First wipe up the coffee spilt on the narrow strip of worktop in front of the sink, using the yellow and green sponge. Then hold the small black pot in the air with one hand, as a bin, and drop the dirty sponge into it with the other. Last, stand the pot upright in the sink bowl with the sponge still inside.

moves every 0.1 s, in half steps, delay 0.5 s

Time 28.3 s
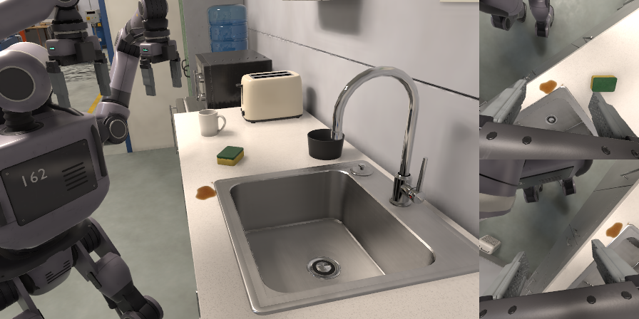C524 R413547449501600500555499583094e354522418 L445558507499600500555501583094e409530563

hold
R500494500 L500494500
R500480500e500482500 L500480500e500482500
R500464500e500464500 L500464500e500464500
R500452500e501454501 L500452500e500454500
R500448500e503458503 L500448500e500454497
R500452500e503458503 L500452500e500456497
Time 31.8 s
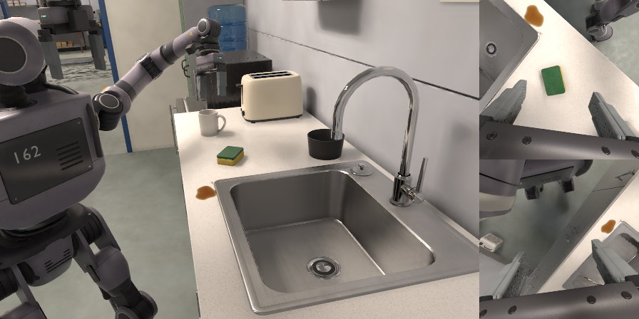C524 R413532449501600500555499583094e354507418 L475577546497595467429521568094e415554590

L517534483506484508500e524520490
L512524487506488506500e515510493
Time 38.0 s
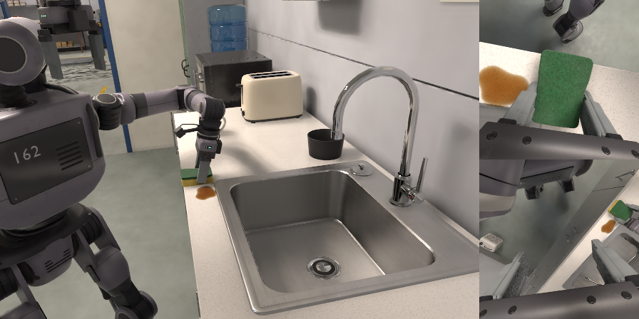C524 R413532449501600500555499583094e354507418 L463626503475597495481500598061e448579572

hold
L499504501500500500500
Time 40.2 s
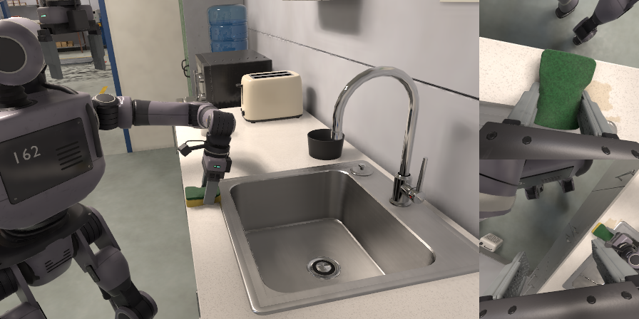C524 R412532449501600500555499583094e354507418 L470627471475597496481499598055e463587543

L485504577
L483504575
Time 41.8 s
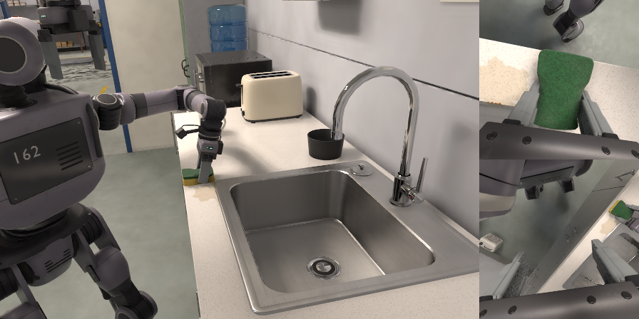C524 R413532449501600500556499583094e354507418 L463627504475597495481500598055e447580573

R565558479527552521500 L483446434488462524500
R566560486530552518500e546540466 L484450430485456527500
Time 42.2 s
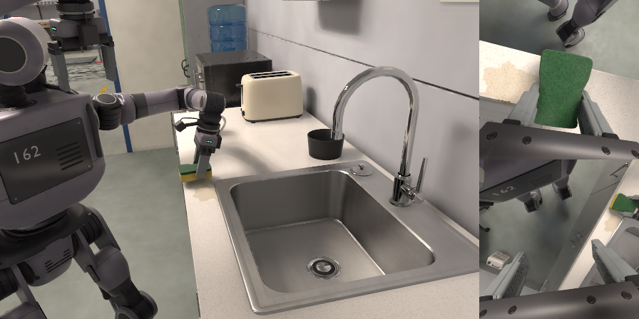C524 R418537445494600508568499573094e360510414 L462621502472596492475500597055e448579572

R572556497531550508500 L513450429479456525500
R575556500534550505500 L518452429478454523500
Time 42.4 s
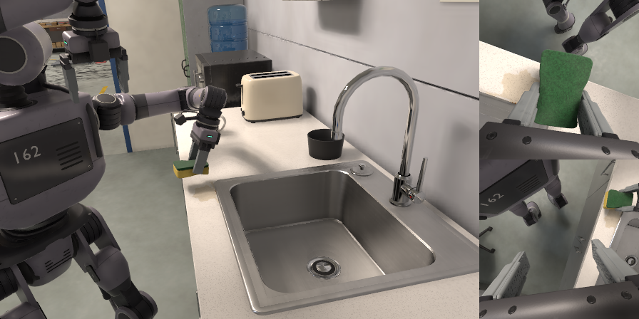C524 R425545442488597521583498556094e366513411 L460614494465592484461501592055e450580569

R578556505534552502500 L528450430475454520500e503496497
R579556509534552499500 L535450434475456518500
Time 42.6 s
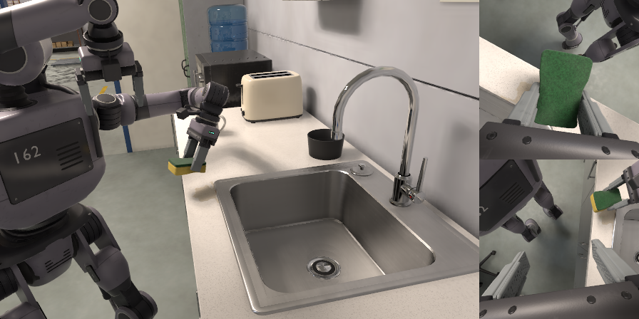C524 R432551441487593534592498539094e371518407 L458609487459587473446501584055e452580567

R572548511530546498500 L540454444476460513500
R563540513524538495500 L537462452479468510500
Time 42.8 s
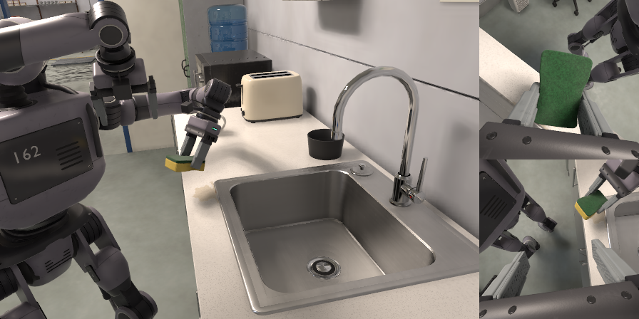C524 R440557440491588547598499521094e375523402 L459604479457581461434501575055e454581565

R546528510518528495500 L530474465485476507500
R530518506513520495500 L521482478490484504500
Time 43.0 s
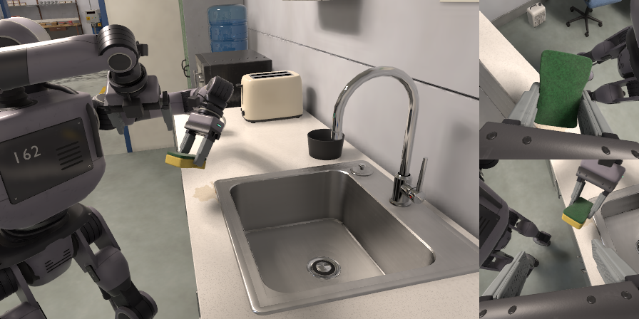C524 R448563440499581559600499503094e378527397 L461599471458574447422501562055e455581563

R514508503 L511492491494492503500
R504502501
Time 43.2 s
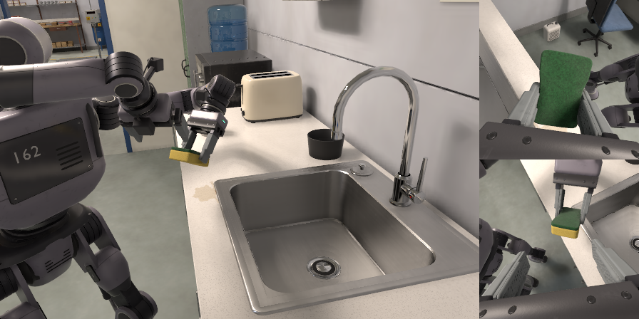C524 R456569441511574567599500484094e379531393 L465593465463567435413500549055e455580563

L500500500
R500500500500500500500 L500500500
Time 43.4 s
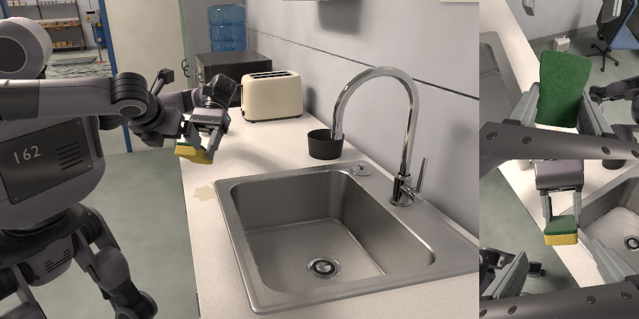C524 R462573443521568571596500472094e380534390 L469590460469560427408500540055e455581562

R500500500
R503504506
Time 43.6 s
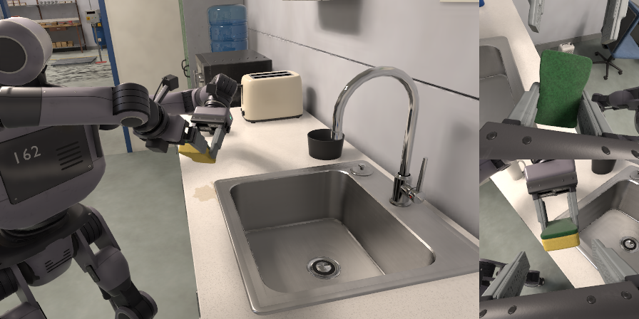C524 R465574443526565572594500466094e380535389 L470588458471558424406500535055e456581562

R507510515e506500514
R512520528
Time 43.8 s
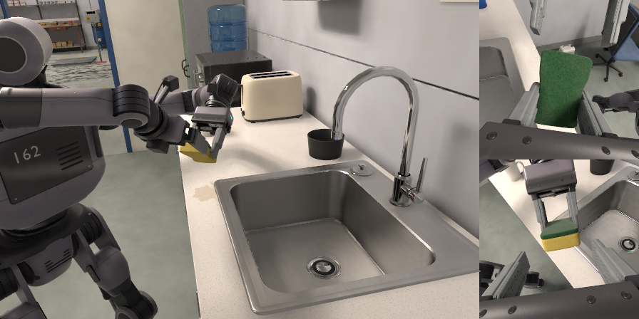C524 R465575443526564572594500466094e381536389 L471588458471557423406500535055e456581562

R515526536
R516530538500502500500
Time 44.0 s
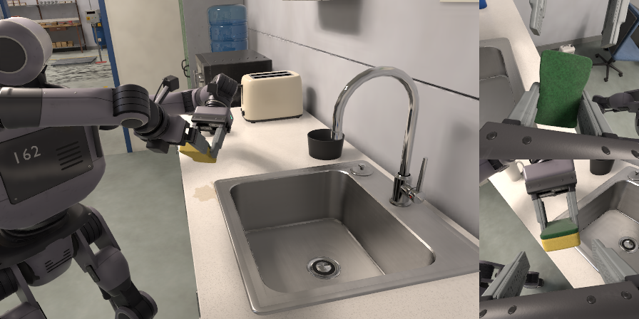C524 R465575443526564572594500466094e381536389 L471588458471557423406500535055e456581562

R518528536
R513522529
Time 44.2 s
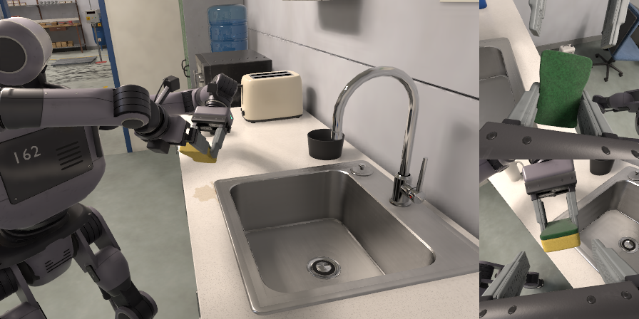C524 R465575444526564572594500466094e381536389 L471588458471557423406500535055e456581562

R509514520
R504508510
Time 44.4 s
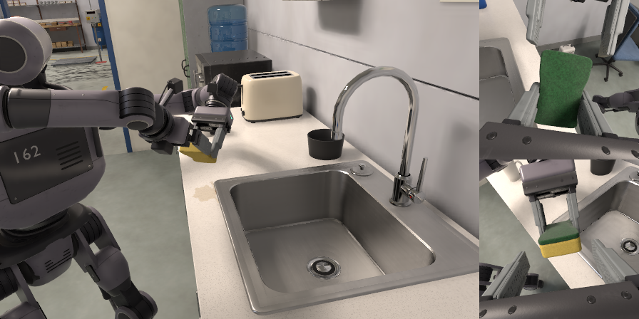C524 R467577447526564572594500466094e382536391 L471588458471557423406500535055e456581562

hold
hold
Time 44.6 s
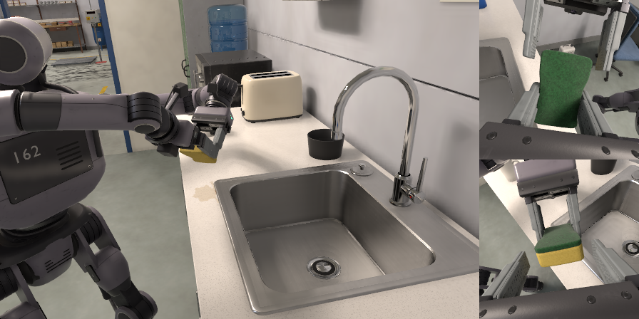C524 R469580451526564572594500465094e384538393 L471588458471557423406500535055e456581562

R500500500500500500460
R500500500500500500460
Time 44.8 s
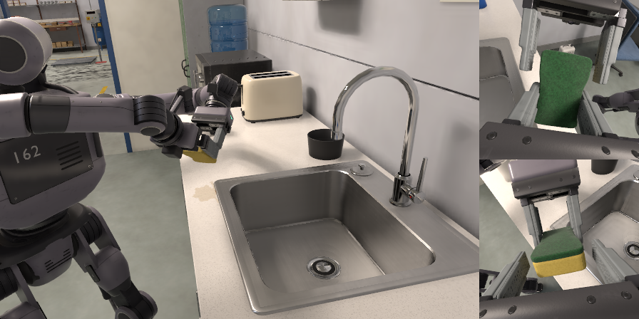C524 R470583454527564572594500465094e386540396 L471588458471557423406500535055e456581562

R500500500500500500460
R500500500
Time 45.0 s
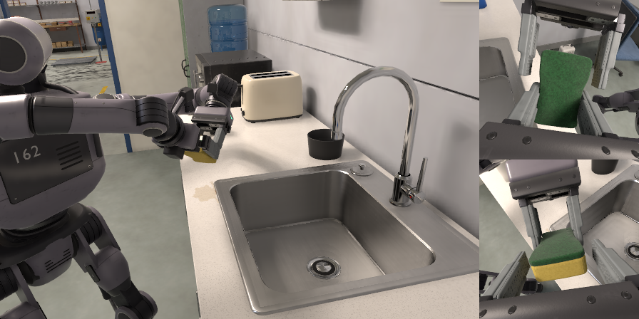C524 R470583455527564572594500465094e387541396 L471588458471557423406500535055e456581562

hold
R500500500500500500472
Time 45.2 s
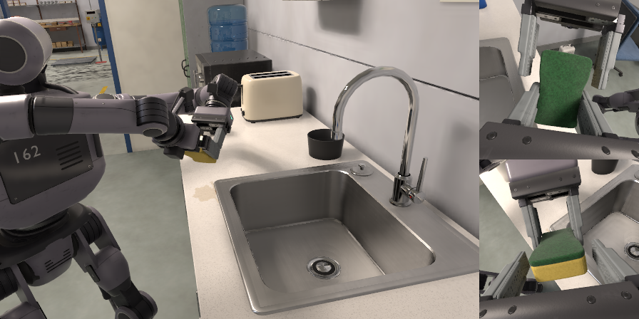C524 R470583455527564572594500465094e387541396 L471588458471557423406500535055e456581562

hold
hold
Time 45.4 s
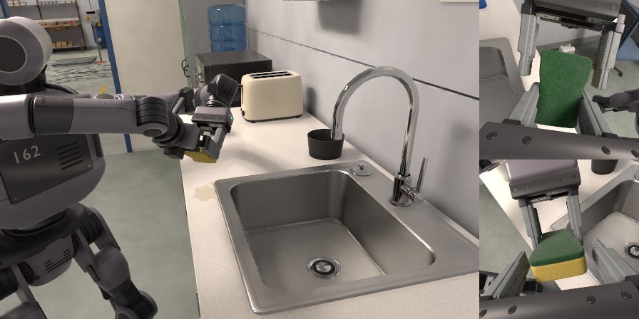C524 R470583455527564572594500465094e387541396 L471588458471557423406500535055e456581562

hold
L500500500500500500497
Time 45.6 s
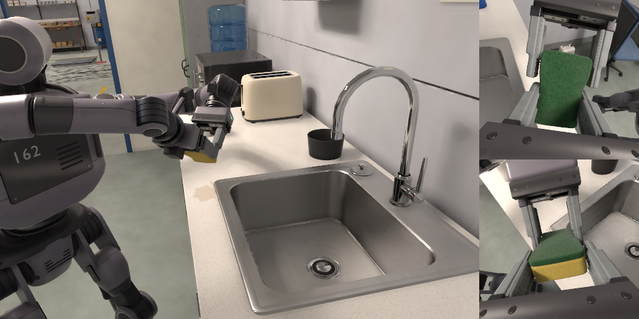C524 R470583455527564572594500465059e387541396 L471588458471557423406500535055e456581562

L500500500500500500509
hold
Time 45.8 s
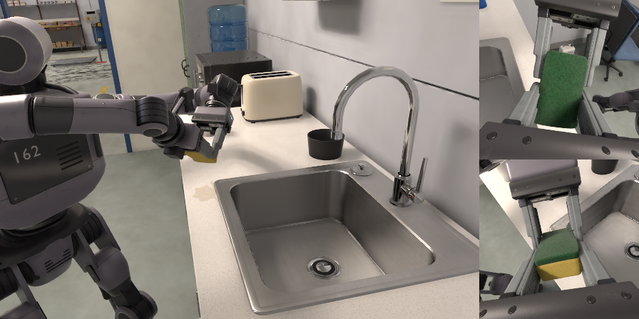C524 R470583455527564572594500465055e387541396 L471588458471557423406500535055e456581562

hold
L500500500500500500497
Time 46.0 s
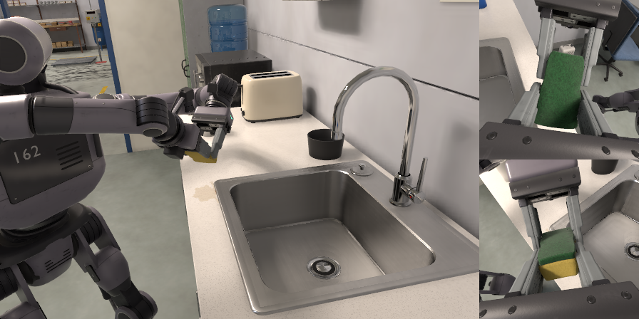C524 R470583455527564572594500465047e387541396 L471588458471557423406500535055e456581562

L500500500500500500509
hold
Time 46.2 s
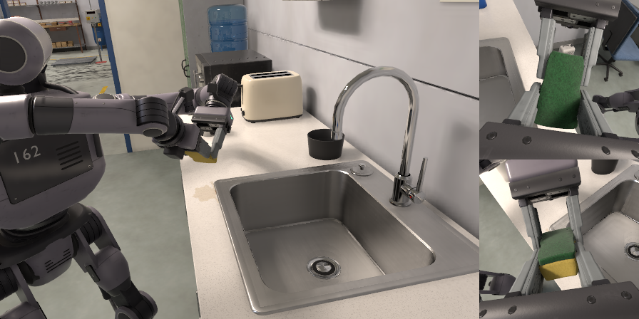C524 R470583455527564572594500465047e387541396 L471588458471557423406500535055e456581562

hold
L500500500500500500497
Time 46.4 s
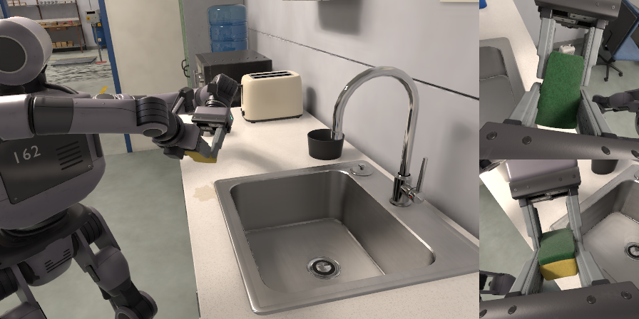C524 R470583455527564572594500465047e387541396 L471588458471557423406500535055e456581562

hold
L499500499500500500520
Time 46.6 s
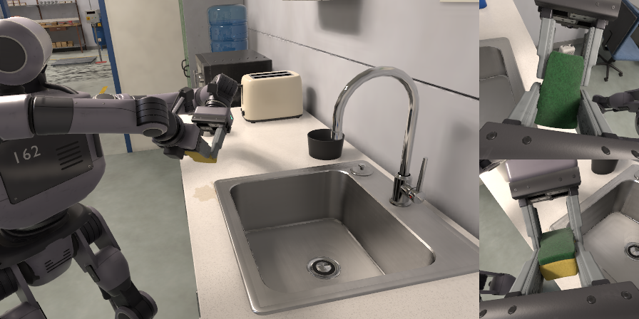C524 R470583455527564572594500465047e387541396 L471588458471557423406500535055e456581562

hold
hold
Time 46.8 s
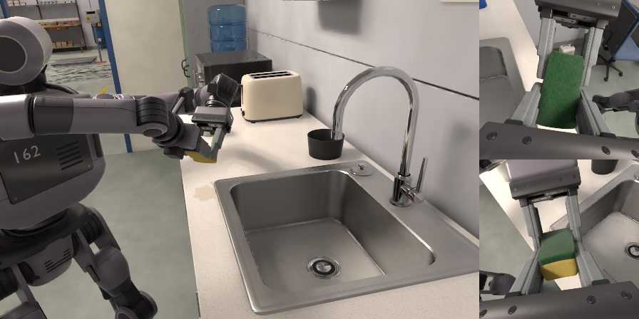C524 R470583455527564572594500465047e387541396 L471588458471557423406500535054e456581562

hold
hold
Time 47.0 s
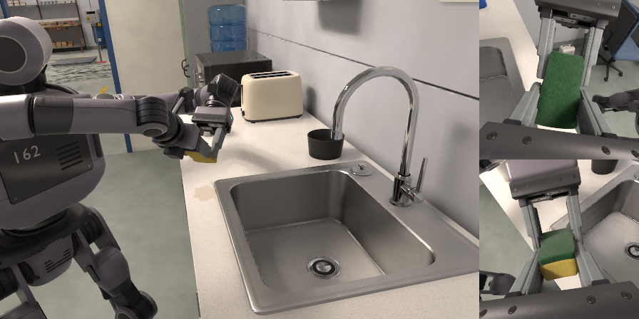C524 R470583455527564572594500465047e387541396 L471588458471557423406500535054e456581562

hold
L503498506
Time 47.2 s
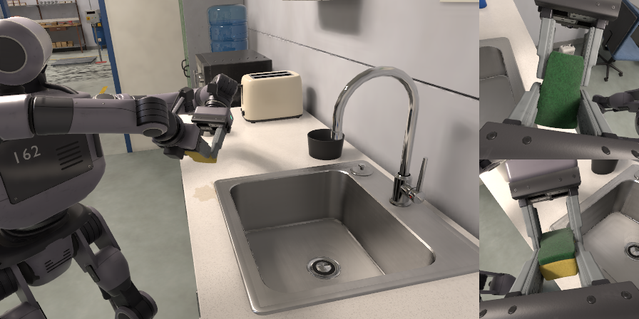C524 R470583455527564572594500465047e387541396 L471588458471557423406500535054e456581562

L506494514
L516490527500496500500
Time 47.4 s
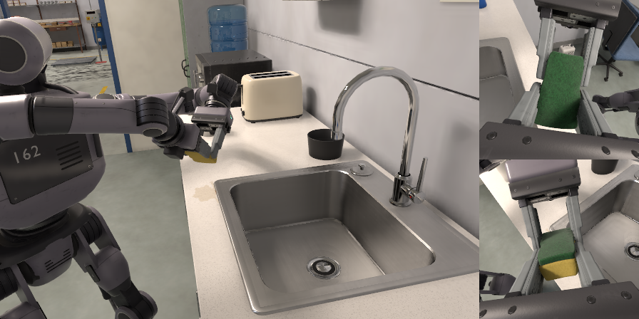C524 R470583455527564572594500465047e387541396 L471588458471557423406500535063e456581562

L528488538501494499500
L548488546501488499500
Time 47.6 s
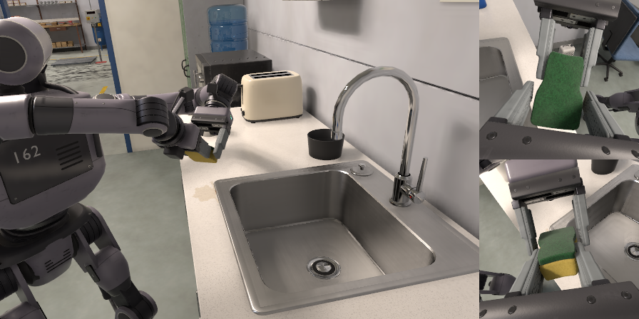C524 R470583455527564572594500465047e387541396 L470588458471557423406500535074e456581562

L572488552504478498500
L593494553506470500500
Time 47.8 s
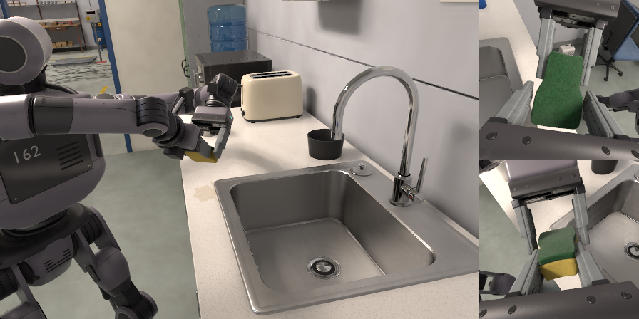C524 R470583455527564572594500465047e387541396 L471588459471557423406500535074e456581562

L607500553507462498500
L614506554507458498500
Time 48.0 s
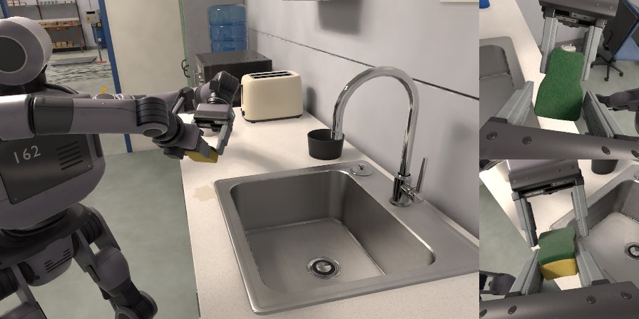C524 R470583455527564572594500465047e387541396 L473587462473558423406500533074e455580563

L617508560508454500500
L615510565510454501500
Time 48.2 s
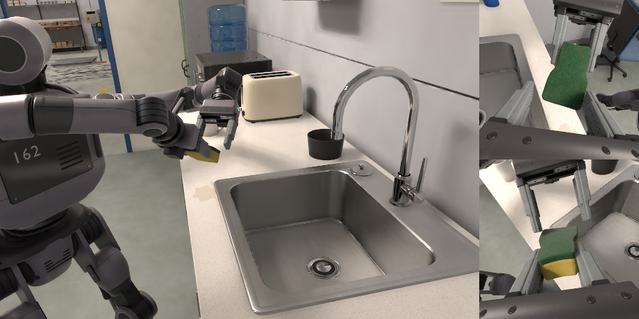C524 R470583455527564572594500465047e387541396 L479585467477558422404500528074e453579566

L611512570510454501500
L606512577510454501500
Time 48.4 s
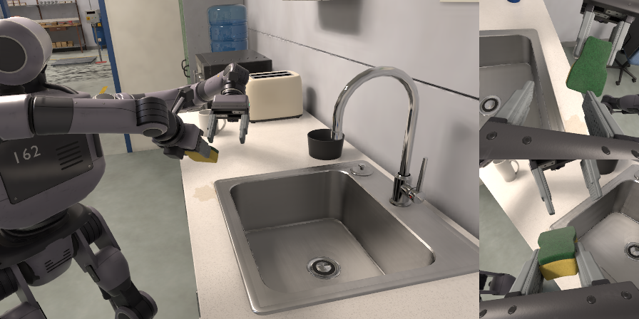C524 R470583455527564572594500465047e387541396 L489585472486560421401499517074e452579567

L605512581509452503500
L600514584509452503500e507490493
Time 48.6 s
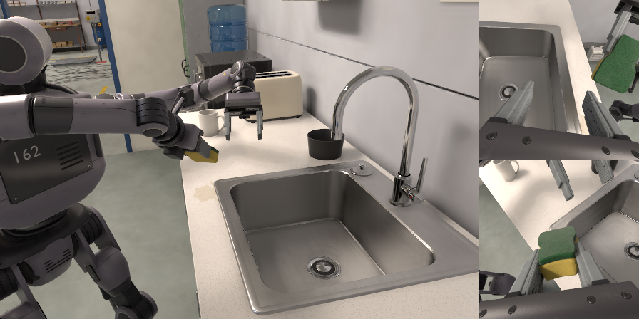C524 R470583455527564572594500465047e387541396 L501586478499562422400500501074e452578567

L597514590509452503500e508490488
L590512594507454504500e512490484
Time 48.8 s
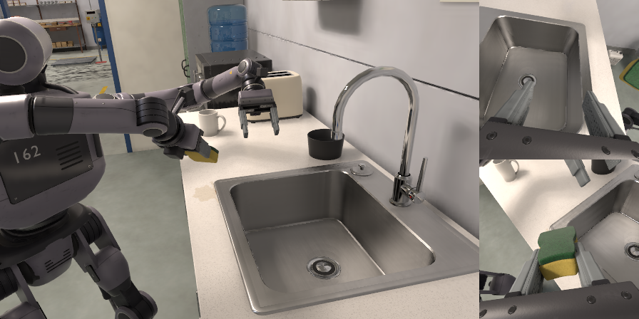C524 R470583455527564572594500465047e387541396 L513587485511565425401499485074e452578567

L586514598507454504500
L579520594507458504500
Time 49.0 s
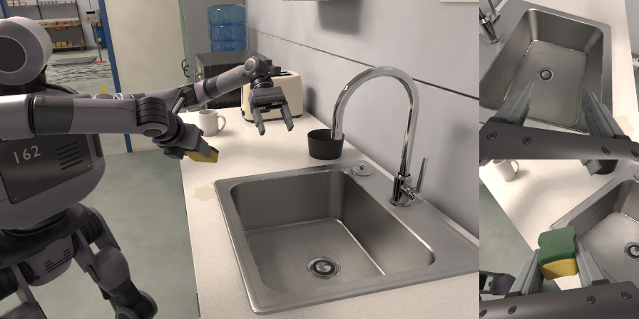C524 R470583455527564572594500465047e387541396 L522588491520567429404499472074e453577566

L570530580507464504500
L558536561504470504500
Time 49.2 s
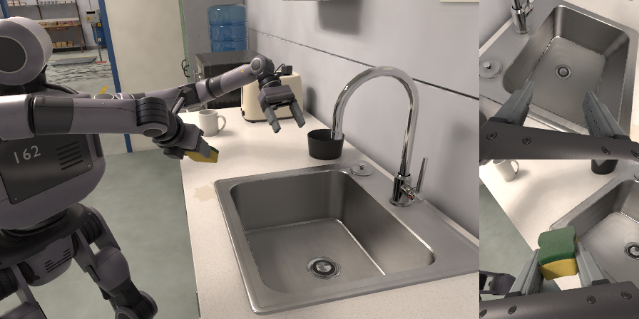C524 R471583455527564572594500465047e387541396 L535590502534570437412500452074e454577565

L548538540504478501500
L536536520503486500500
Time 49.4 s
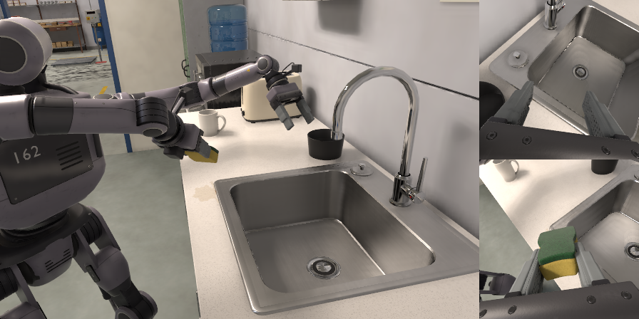C524 R470583455527564572594500465047e387541396 L544591512542572445421499439074e455576563

L523530502
L513520495
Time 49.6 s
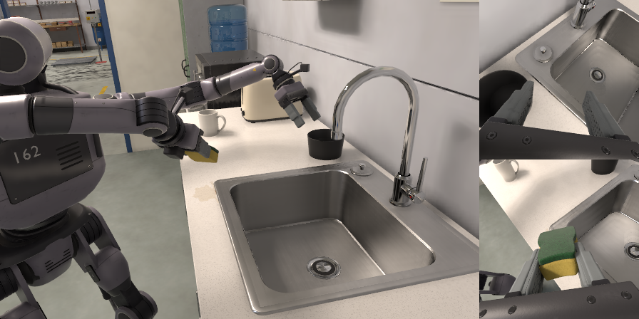C524 R470583455527564572594500465047e387541396 L552593522548575454431500428074e457575561

hold
hold
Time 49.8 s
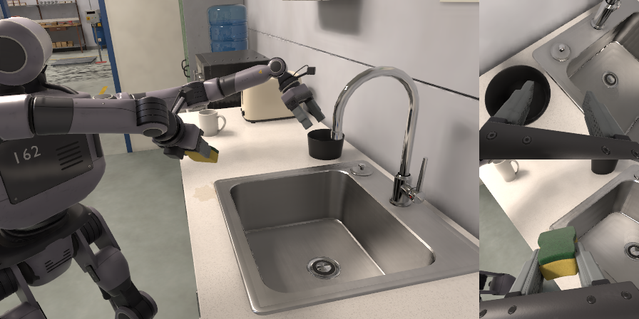C524 R471583455527564572594500465047e387541396 L558597528551576460438499421074e459574557

hold
hold
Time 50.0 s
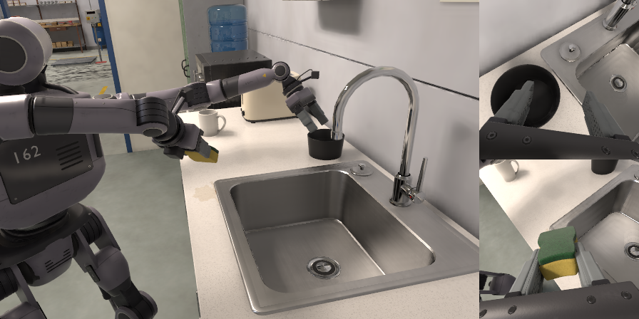C524 R471583455527564572594500465047e387541396 L561601530553576462441500419074e461574553

L500510497500500500470
L500520494
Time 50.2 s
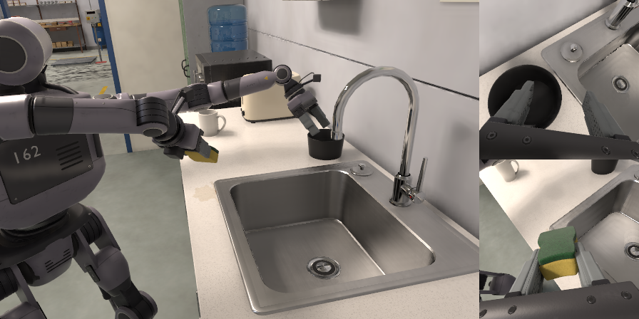C524 R471583455527564572594500465047e387541396 L562603529553576462442500419074e462575551

L500532494
L501542493
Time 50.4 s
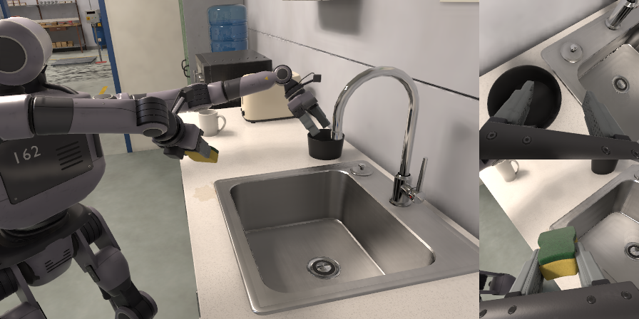C524 R470583455527564572594500465047e387541396 L562603529553576462442500419074e462575551

L500546494
L500542497
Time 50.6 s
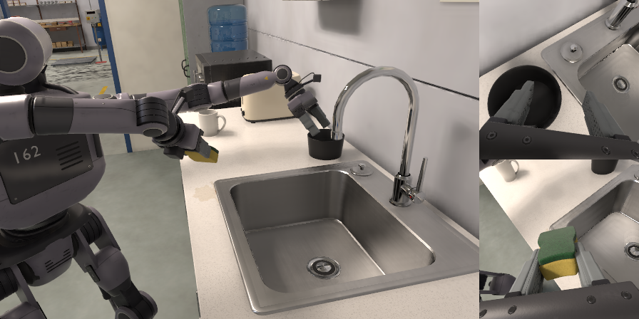C524 R470583455527564572594500465047e387541396 L562603529553576462442500419074e462575551

L500532500
L500520500
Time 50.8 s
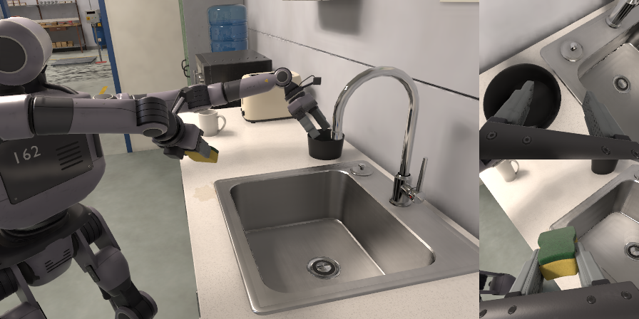C524 R470583455527564572594500465047e387541396 L562605528553576462442501419069e462576551

L500510500
hold
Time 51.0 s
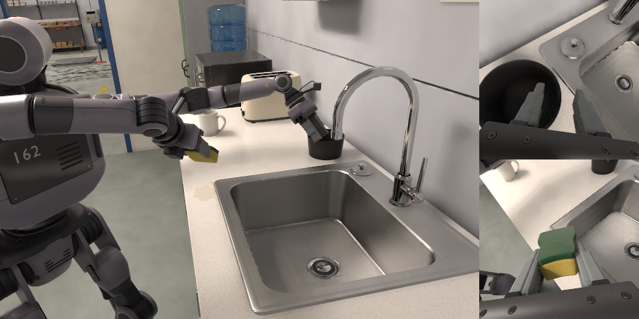C524 R470583455527564572594500465047e387541396 L562610528553576462442500419044e461578552

hold
L500500500500500500460
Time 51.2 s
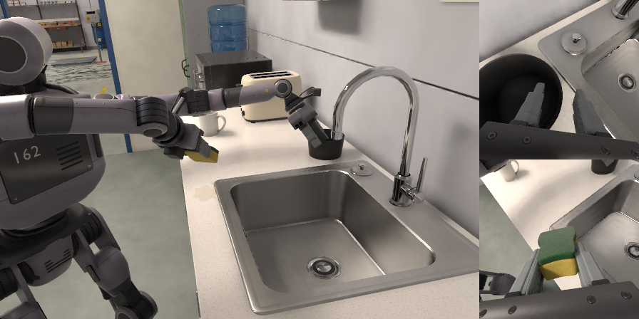C524 R470583455527564572594500465047e387541396 L562615527553576462442500419044e461580553

L500500500500500500460
L500500500500500500460
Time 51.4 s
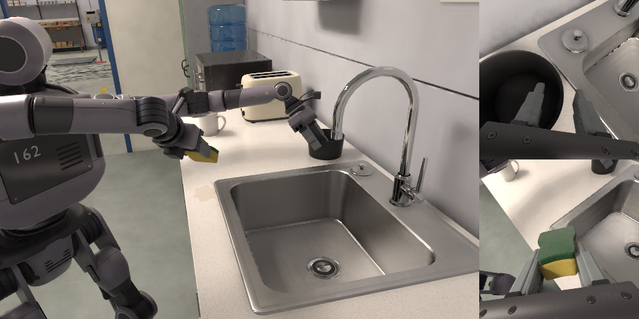C524 R470583455527564572594500465047e387541396 L562616527553576462442500419044e461581553

hold
L500500500500500500461
